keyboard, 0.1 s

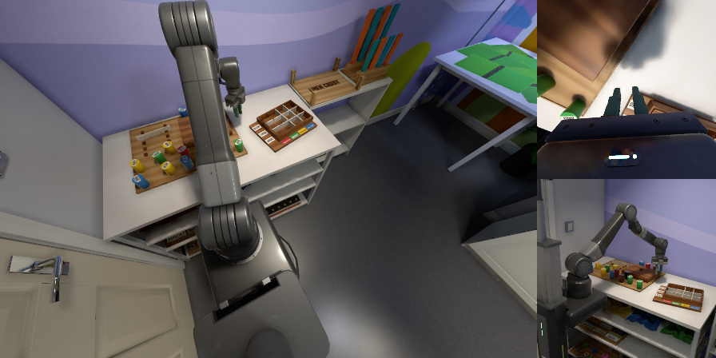R -154 621 761, 1 100 1, 40 -1 92, 20. Base. Camera 720, 0 86 51, 100 0 0

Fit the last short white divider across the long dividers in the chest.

> a24 s3 q3
